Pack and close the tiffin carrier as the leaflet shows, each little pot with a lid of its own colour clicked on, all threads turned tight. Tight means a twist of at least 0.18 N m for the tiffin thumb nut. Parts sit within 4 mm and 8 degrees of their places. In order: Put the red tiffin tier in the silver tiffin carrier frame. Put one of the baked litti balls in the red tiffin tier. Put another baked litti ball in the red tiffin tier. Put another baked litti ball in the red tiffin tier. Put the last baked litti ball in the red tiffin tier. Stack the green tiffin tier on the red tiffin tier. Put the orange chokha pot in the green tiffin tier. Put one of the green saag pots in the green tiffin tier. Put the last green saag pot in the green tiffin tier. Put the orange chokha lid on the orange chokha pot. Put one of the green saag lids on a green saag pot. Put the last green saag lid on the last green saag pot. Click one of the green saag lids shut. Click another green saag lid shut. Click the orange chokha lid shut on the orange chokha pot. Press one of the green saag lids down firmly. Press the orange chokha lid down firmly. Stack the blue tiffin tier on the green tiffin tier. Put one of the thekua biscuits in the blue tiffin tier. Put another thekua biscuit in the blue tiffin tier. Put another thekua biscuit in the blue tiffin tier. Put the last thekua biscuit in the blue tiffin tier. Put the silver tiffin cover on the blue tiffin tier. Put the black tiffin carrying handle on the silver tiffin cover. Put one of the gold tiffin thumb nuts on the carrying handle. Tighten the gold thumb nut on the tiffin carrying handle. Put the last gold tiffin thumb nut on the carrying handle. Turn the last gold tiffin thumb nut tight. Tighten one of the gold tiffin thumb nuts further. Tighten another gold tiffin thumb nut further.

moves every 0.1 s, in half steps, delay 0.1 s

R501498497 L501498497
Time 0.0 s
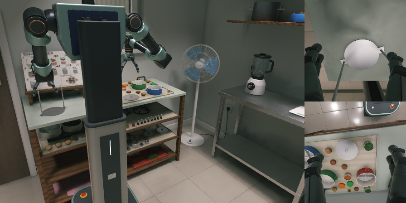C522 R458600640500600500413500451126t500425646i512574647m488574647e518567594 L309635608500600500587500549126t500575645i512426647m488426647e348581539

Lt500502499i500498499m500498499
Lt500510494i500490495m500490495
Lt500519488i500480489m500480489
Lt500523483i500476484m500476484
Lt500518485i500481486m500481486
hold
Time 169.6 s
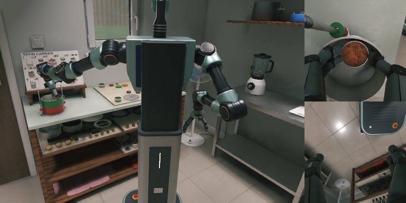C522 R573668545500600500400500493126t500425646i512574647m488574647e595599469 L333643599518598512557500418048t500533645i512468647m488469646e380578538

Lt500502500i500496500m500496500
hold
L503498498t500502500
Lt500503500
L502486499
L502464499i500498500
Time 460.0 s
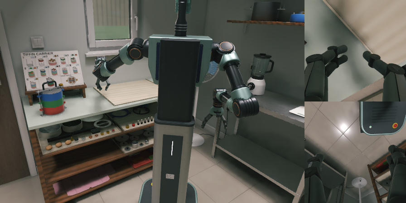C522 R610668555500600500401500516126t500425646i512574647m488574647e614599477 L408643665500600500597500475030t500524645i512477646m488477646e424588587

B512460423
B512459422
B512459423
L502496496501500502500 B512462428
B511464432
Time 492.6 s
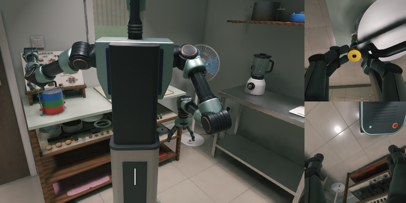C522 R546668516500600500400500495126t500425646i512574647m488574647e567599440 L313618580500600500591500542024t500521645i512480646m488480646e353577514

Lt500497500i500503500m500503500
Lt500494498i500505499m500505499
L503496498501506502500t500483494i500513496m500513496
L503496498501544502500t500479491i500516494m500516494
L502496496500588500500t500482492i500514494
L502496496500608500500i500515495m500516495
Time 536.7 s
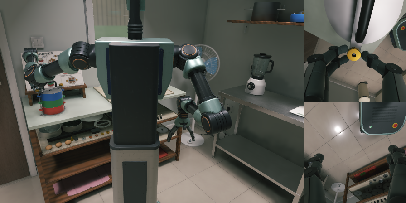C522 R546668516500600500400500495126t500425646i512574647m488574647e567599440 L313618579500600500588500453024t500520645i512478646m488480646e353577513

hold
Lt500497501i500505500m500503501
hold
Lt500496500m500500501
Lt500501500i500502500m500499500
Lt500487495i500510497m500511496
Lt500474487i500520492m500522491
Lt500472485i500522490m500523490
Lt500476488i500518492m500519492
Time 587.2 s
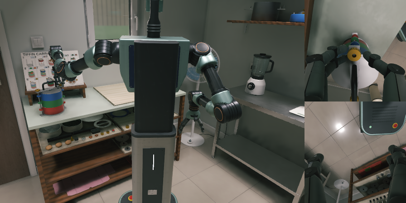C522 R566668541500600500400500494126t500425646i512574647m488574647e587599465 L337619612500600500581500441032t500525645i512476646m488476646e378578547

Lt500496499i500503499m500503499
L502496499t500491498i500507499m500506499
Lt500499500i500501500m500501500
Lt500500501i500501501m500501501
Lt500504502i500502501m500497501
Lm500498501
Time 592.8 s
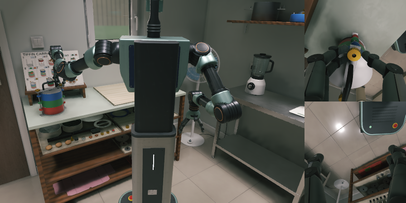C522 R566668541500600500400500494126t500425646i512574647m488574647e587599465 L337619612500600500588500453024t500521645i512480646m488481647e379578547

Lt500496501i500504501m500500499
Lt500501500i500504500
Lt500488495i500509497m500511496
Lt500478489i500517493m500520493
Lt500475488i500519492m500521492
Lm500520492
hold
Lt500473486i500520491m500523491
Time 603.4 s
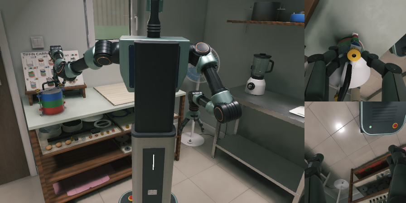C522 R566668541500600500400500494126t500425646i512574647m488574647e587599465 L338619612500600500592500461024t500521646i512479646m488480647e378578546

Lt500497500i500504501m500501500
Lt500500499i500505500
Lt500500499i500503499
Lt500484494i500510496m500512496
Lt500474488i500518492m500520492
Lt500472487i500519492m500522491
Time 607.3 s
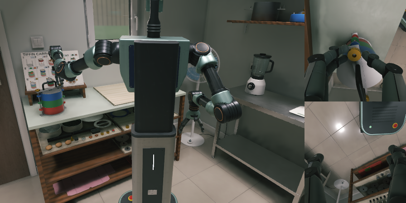C522 R566668541500600500400500494126t500425646i512574647m488574647e587599465 L337619612500600500562500421031t500524645i512477646m488476647e378578546

hold
hold
hold
L503496498500472500500t500499500i500501500m500501500
L503496498500444500500
L503496498500436500500
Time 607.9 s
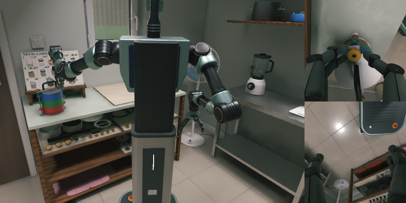C522 R566668541500600500400500494126t500425646i512574647m488574647e587599465 L337619612500600500576500435031t500524645i512476646m488476647e378578546

L503496498500438500500
L503496498501462502500
hold
hold
hold
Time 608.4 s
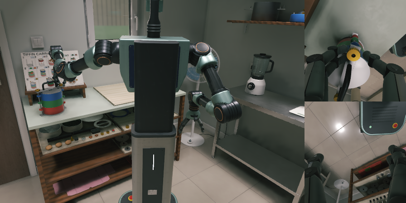C522 R566668541500600500400500494126t500425646i512574647m488574647e587599465 L338618612500600500592500460030t500524645i512477646m488477647e378578546

Lt500495500i500504500m500506500
L502498499
Lt500495500i500504500m500506500
Lt500495500i500504500m500501499
Lt500495500i500504500m500500499
Lt500501500i500501500
Lt500488495i500509497m500513496
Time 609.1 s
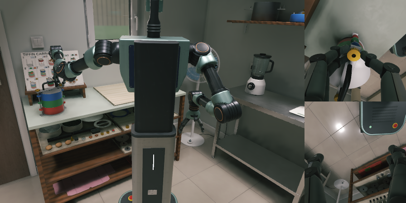C522 R566668541500600500400500494126t500425646i512574647m488574647e587599465 L338619612500600500592500460021t500518646i512481647m488480647e378578546

Lt500477488i500517493m500522492
Lt500475487i500519492m500522491
Lm500521492
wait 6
L501496497500508500500
L501496497500524500500
L502496496500538500500t500475487i500518492m500522491
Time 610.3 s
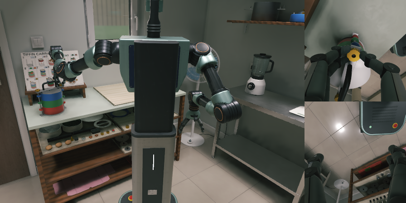C522 R566668541500600500400500494126t500425646i512574647m488574647e587599465 L338619612500600500591501458016t500516645i512484646m488482646e378578546

L501496497500546500500t500472485i500521491m500525490
L501496497500546500500t500469482i500524489m500527488
L503496501500542500500t500467481i500526488m500526488
L505496501500530500500t500467480
L505496501500520500500i500527487m500523489
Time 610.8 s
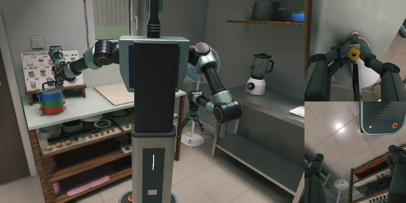C522 R566668541500600500400500494126t500425646i512574647m488574647e587599465 L337619611499600500569500428015t500516645i512482646m488486646e378578546

L505496501502512499500
hold
hold
L507496503500502500500
Li500529486m500521490
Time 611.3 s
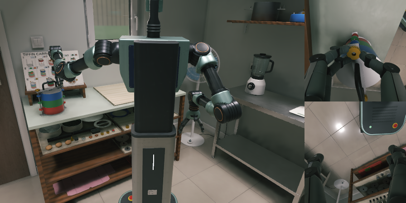C522 R566668541500600500400500494126t500425646i512574647m488574647e587599465 L337619611500600500562500422015t500516644i512481646m488487645e378578545

hold
Lt500481491i500517494m500512495
Lt500498500i500502500m500501500
Lt500501500i500499500m500499500
Lt500502500i500498500m500498500
Lt500503499i500497499m500498499
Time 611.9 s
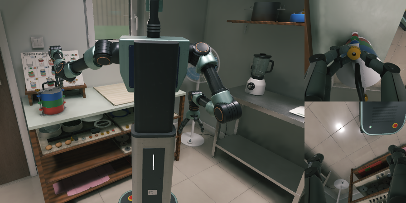C522 R566668541500600500400500494126t500425646i512574647m488574647e587599465 L337619612500600500562500421019t500518645i512480647m488485646e378578546

Lt500504499i500495500m500494499
Lt500505500i500497500m500493500
Lm500493500
Lm500497501
hold
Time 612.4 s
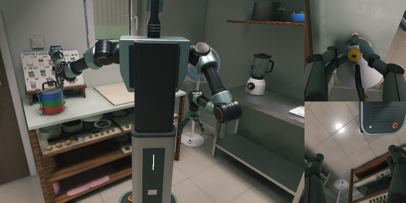C522 R566668541500600500400500494126t500425646i512574647m488574647e587599465 L338619612500600500561500421030t500524645i512476646m488477646e378578546

hold
hold
L501496497500458500500
L502496499500424500500t500497500i500502500m500503499
L502496499500446500500t500501501i500499501m500501500
L503496498500480500500t500497499i500503499m500504499
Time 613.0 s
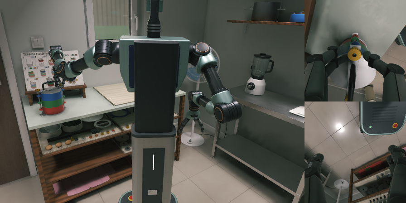C522 R566668541500600500400500494126t500425646i512574647m488574647e587599465 L338619612500600500584500446029t500523645i512477646m488477646e378578546

Lt500501500i500500501m500500501
hold
Lt500497501i500503501m500503501
L501498497i500506500m500506500
Lt500496500i500506499m500507499
Lt500495500i500506499m500507499
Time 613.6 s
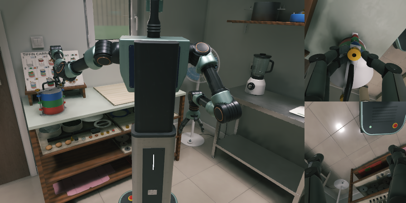C522 R566668541500600500400500494126t500425646i512574647m488574647e587599465 L338619612500600500586500449023t500520646i512480647m488481647e378578546

Lt500497500i500501500m500501500
Lt500487495i500511496m500510496
Lt500474487i500521491m500520491
Lt500466479i500529486m500529486
Lt500467480i500527487
Lt500467480i500527487m500528486
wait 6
L502496499500502500500
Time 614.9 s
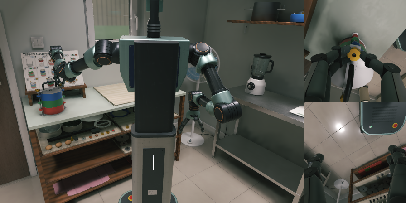C522 R566668541500600500400500494126t500425646i512574647m488574647e587599465 L338619612500600500586500449016t500517645i512484646m488484646e378578546

L502496499500508500500
L501496497500518500500
L502496499500524500500
L502496499500526500500
L503496498500524500500
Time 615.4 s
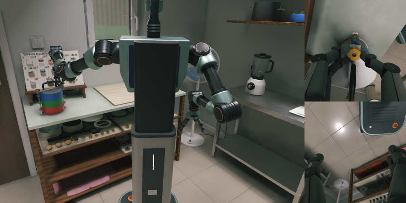C522 R566668541500600500400500494126t500425646i512574647m488574647e587599465 L337619612500600500578500437015t500517644i512483646m488486646e378578546

L503496498500520500500i500528487m500525488
L504496500500514500500
L504496500500508500500
hold
hold
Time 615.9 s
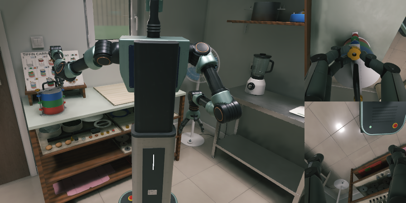C522 R566668541500600500400500494126t500425646i512574647m488574647e587599465 L337619612499600500569500428016t500517644i512482647m488487646e378578546

Lt500482492i500516494m500512495
Lt500499500i500501500m500501500
Lt500501500i500499500m500499500
Lt500502500i500498500m500498500
Lt500503499i500497499m500497499
Lt500505500i500495500m500493500
Lt500506500i500496500m500492500
Lt500503501m500492500
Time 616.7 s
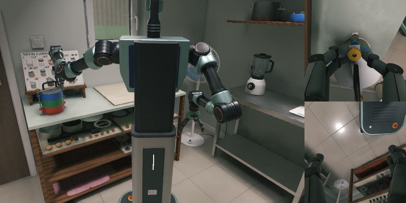C522 R566668541500600500400500494126t500425646i512574647m488574647e587599465 L338619612500600500569500427027t500522645i512478647m488480646e378578546

Lm500497500
hold
hold
hold
L502496499500478500500i500501500m500501500
L502494499500458500500
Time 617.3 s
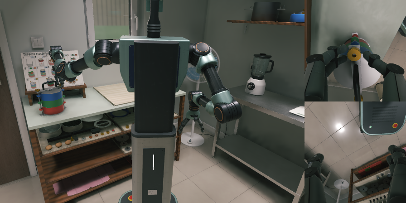C522 R566668541500600500400500494126t500425646i512574647m488574647e587599465 L338619612500600500570500429032t500524646i512476647m488476646e378578546

L503496498502468499500
hold
L501496497500498500500
hold
hold
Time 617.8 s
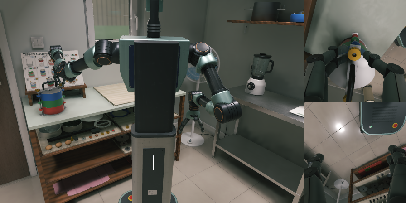C522 R566668541500600500400500494126t500425646i512574647m488574647e587599465 L338618612500600500582500443031t500524646i512477647m488476646e378578546

L503498498t500496500i500504500m500503500
Lt500495500i500505500m500504500
L501498497t500495500i500505500m500504500
L501498497t500495500i500505500m500504500
Lt500495500i500501500m500504500
Lt500500499m500504501
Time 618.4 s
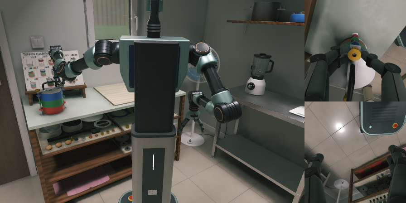C522 R566668541500600500400500494126t500425646i512574647m488574647e587599465 L338619612500600500582500443021t500519646i512481647m488481646e378578546

Lt500493497i500506498m500504499
Lt500480491i500517494m500514495
Lt500473487i500522491m500519491
hold
Lt500473487i500522491m500518492
Lt500471484i500525489m500520491
Lt500468481i500527487m500523489
Lt500467480i500529486m500524488
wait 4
L502496499500502500500
L501496497500510500500
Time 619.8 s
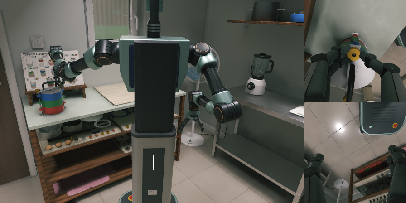C522 R566668541500600500400500494126t500425646i512574647m488574647e587599465 L338619612500600500582500443015t500516644i512483646m488485645e378578546

L501496497500518500500
L501496497500524500500t500469483i500527487m500522490
L501496497500528500500t500475487i500523490m500517493
L502496499500526500500t500472485i500526488m500519492
L502496499500522500500t500469482i500529486m500520490
